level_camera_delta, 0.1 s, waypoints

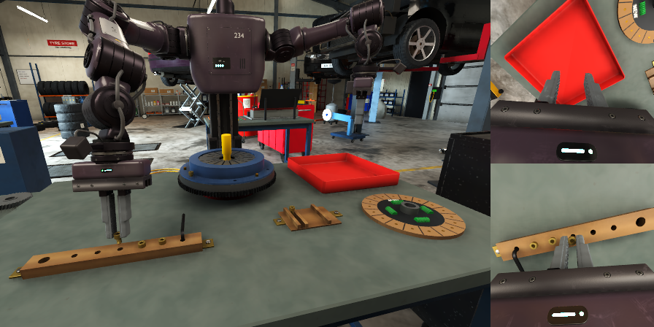R -225 229 361, 2 97 -23, -100 0 -9, 12. L 350 90 740, 0 100 0, -45 0 -89, 37. Base. Camera 1135, 0 29 96, 100 1 0

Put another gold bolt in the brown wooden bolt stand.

R499514500500500500489 L500500500500499501500 B500499500
